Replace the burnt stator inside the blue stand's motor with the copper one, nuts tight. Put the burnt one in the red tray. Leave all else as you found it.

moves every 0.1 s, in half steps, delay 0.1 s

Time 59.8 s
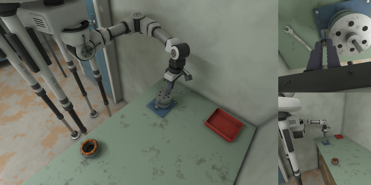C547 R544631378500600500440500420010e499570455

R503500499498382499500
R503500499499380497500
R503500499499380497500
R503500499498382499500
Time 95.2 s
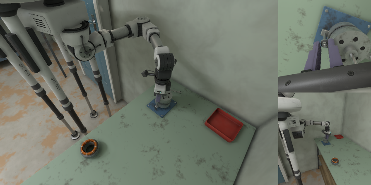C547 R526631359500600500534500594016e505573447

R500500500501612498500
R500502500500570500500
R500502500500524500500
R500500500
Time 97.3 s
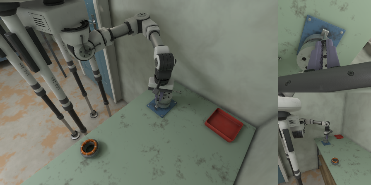C547 R526631359500600500400500505009e505568447

R500498500500380500500
R500498500500380500500
R500498500498382499500
R500498500498382499500
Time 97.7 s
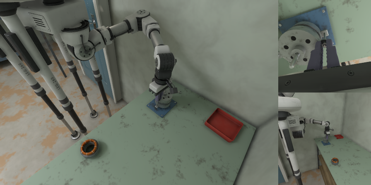C547 R526631359500600500434500425009e505564446

R500498500498382499500
R500498500500380500500
R500498500499380502500
R500498500498382499500
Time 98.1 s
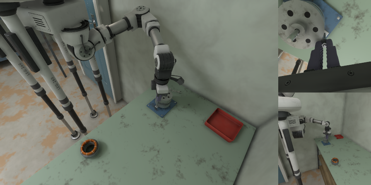C547 R526631359500600500528500404009e504559445

R500498500498382499500
R500498500498380499500
R502498501498388499500
R502498501500432500500
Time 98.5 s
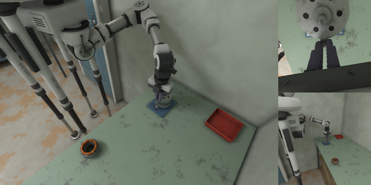C547 R526631359501600500588500452009e503554445

R502498501500476500500
hold
hold
R500498500500502500507
R502498501500510500500
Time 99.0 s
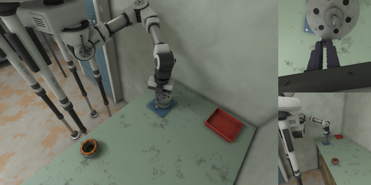C547 R526631359500600500596500470009e503552444

R500498500500552500500
R500498500500596500500e502528508
R500498500500616500500
R500500500501618498500
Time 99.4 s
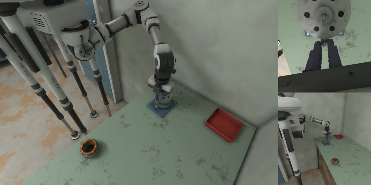C547 R526631359500600500578500437016e503555445

R500500500501620498500
R500500500502620501500
R500500500502618501500
R500502500501618498500e503526506
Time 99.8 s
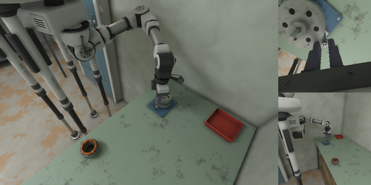C547 R526631359500600500499500400016e504560446

R500502500500620500500
R500500500502620501500
R498500499500618500500
R500500500500618500500
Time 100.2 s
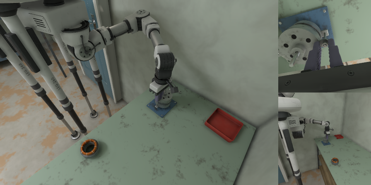C547 R526631359500600500421500438016e504565446

R500500500501620498500
R500500500501620498500e503520499
R500500500502618501500
R500500500502618501500
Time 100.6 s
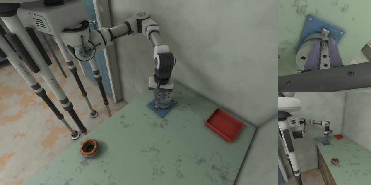C547 R526631359500600500406500534016e505569447

R500500500500620500500
R500500500501620498500
R500500500503618499500
R500500500502618501500e503518499
